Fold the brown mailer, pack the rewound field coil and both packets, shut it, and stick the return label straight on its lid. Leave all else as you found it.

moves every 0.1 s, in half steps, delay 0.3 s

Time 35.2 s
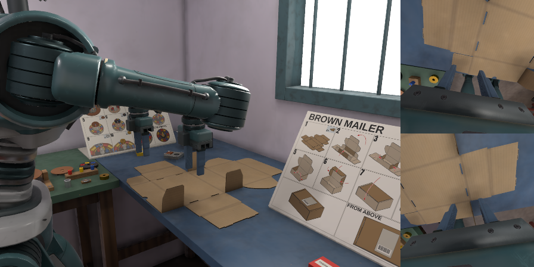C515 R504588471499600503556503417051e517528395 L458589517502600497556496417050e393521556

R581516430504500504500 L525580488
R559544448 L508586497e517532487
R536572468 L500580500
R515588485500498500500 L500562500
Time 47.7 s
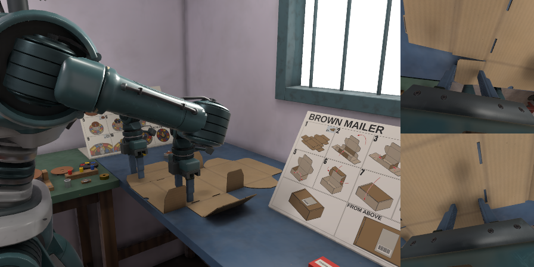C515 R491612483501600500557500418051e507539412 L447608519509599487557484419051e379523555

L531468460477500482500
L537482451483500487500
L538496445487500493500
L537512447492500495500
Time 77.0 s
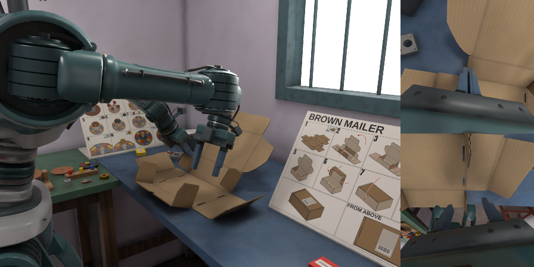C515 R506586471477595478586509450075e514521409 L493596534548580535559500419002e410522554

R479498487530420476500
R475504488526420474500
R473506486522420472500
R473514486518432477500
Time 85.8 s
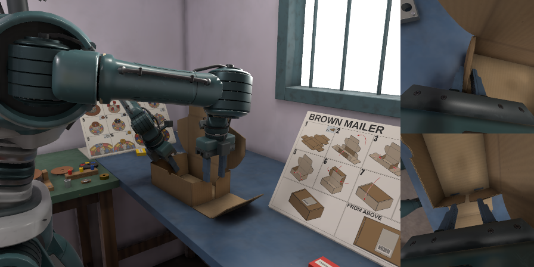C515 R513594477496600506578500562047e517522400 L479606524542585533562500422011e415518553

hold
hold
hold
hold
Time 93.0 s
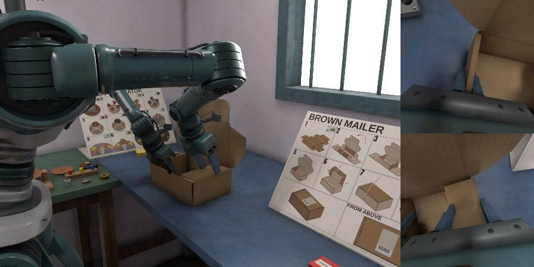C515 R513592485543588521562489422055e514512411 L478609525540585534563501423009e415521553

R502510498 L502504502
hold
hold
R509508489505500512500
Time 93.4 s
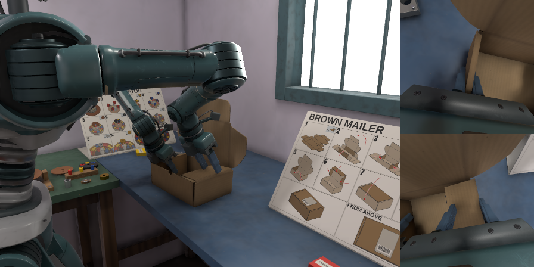C515 R512591486539589523563492423058e514511410 L479609525539586533564501423009e414521553

R520506475513500521514
R530508464520500531500e530510406
R531512462523498537520e525512398
R522516472529498542500
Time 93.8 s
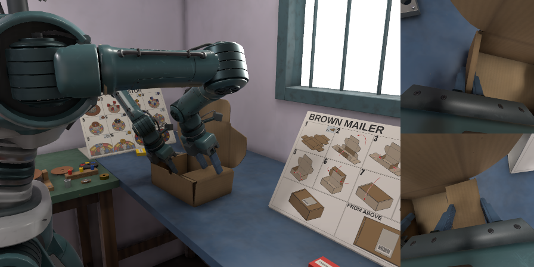C515 R514591484533591527563500423067e517512403 L479609525539586533563501423009e414521553

R509522489535498548503
R500518504533496544500
R493508513526496532484
R487502519513498519500
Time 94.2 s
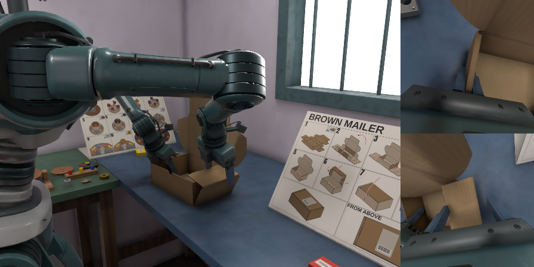C515 R518594479504588547559536428086e520518383 L479609525539586533563501423009e414521553

R483500521503498508485
R482498525492498497500
R480498525481500483495e500468560
R482504523472502472500e497452578
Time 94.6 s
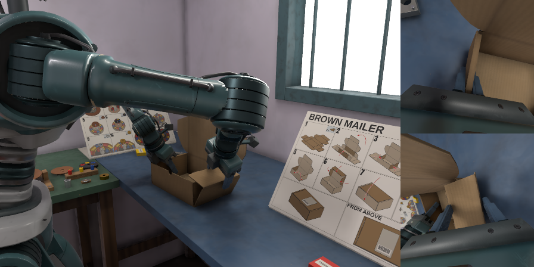C515 R516595482488581557553554434062e520524380 L479609525539586533563501423009e414521553

R487508517467502462500e490452589
R494516506465502458500e482466589
R500522502467502456500e474478590
R504530498473502458500
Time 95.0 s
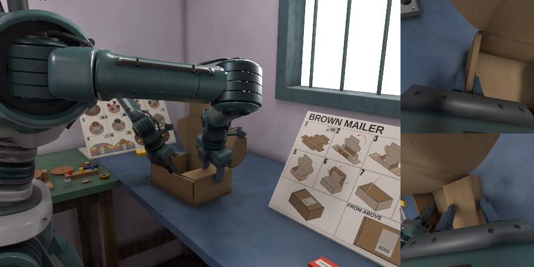C515 R512595486505591541560530426057e519516395 L479609525539586533563501423009e414521553

R508536493483500463495
R509536489494498470500
R509532487503498478489
R507524489507500487500
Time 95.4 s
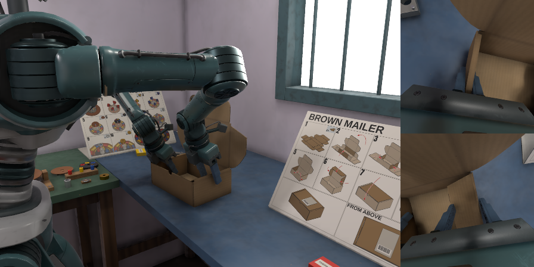C515 R513600486534591523563496423055e514514411 L479609525539586533563501423009e414521553

R509514489510500495485
R509508487512500501500
R511506487510500505464e512500471 L500504502
R509506489508500505500e509496479
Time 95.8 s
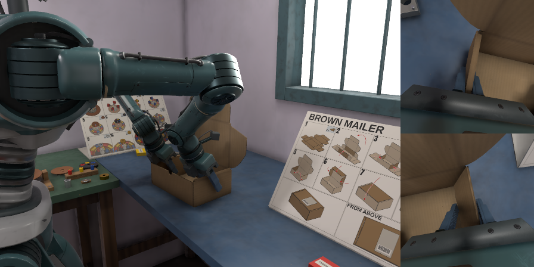C515 R514605484543586528563493423036e513517411 L479609525539586533563501423009e414521553

R507502491504500504500e507496483
hold
R500500500500500502500
hold
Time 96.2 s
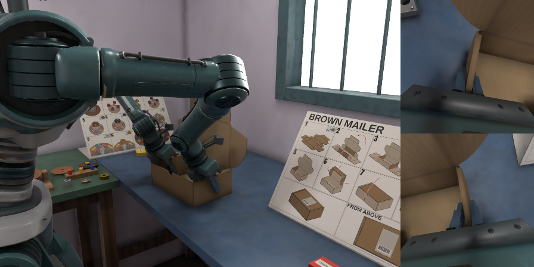C515 R516606482540585534563501423010e516517406 L479609525539586533563500422009e415521553

hold
hold
hold
hold
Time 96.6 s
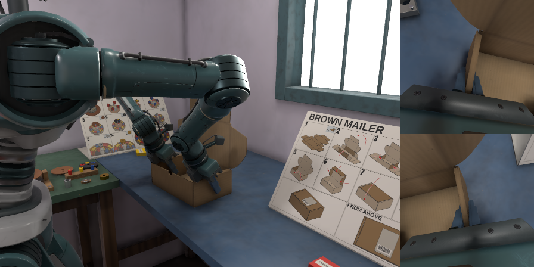C515 R516606482541585533563500422009e515518406 L479609525539586533563500422009e415521553

hold
hold
R502512500502498504507 L498504504502500500517
R502524498
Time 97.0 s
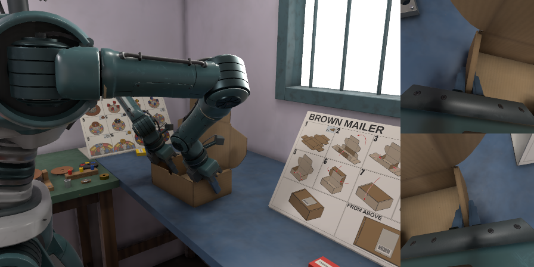C515 R516606482541585533563500422009e515518406 L479609525539586533563500423009e415521553

R502534496
R502542496500498502507 L500502500
R502540496 L489482491
R502538496 L479456481
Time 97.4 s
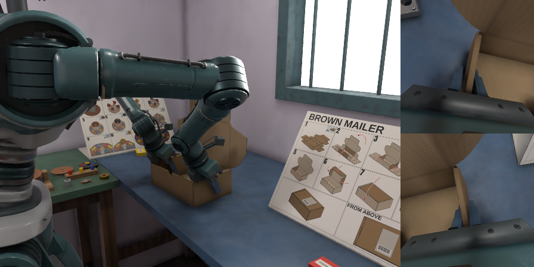C515 R516607482541585533563500423010e515519406 L479609525539586533563501423026e415521553

R504534498 L474434476
R504534498502500498516 L470426474e477466510
R504532498 L468424472e479462509
R508530495502500496500 L468428474e480464507
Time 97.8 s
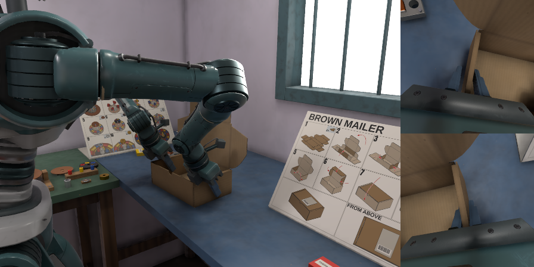C515 R516609482539586533563501423010e515520406 L474601522540586533563501423026e411518554

R511532491493498486500 L481454483
R515534487485498479500
R513534489489500483500
L504502502
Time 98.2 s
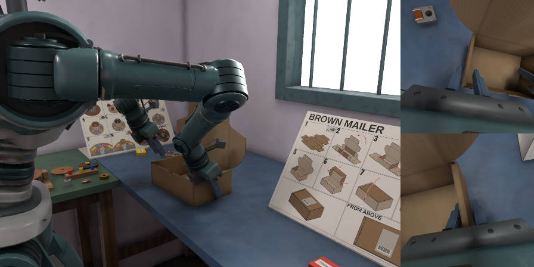C515 R516609482540587530564498423026e515519407 L467586516540585533563501422026e407511556

R510534493501500492500
hold
hold
hold
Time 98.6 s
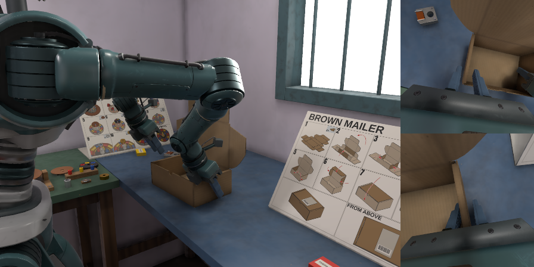C515 R516609481543586525564490424026e514519409 L467586516540586533563501423026e407511556

L506504502
L508504503
hold
hold
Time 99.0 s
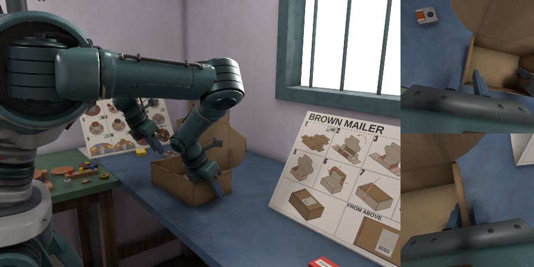C515 R516609481544587525564490424026e514519410 L468586516540586533563501423026e407511556

hold
R502504494506500498500e503500492 L501490550497520510540
R491474491510500499500e511476481 L503478598495540518540
R477440486512500499500 L500470616493548518540
R464414476510500499500 L497470608493548518540
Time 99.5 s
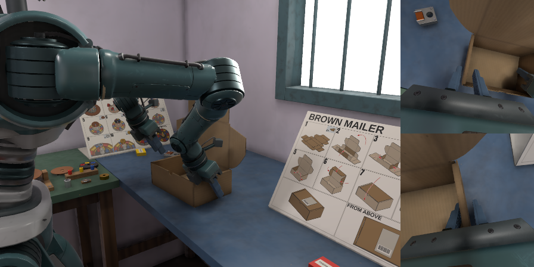C515 R516609481543587525564490424026e514518409 L468586517539586532562501421026e403509556

R472412464506502502500 L499472606495548520532
R485418453502502504540e515438449 L501474608495548522500e478494495
R510428435498502506540e513436429 L499478610495548520500e496486498
R537438419497504508540e512442405 L499482610495550518500
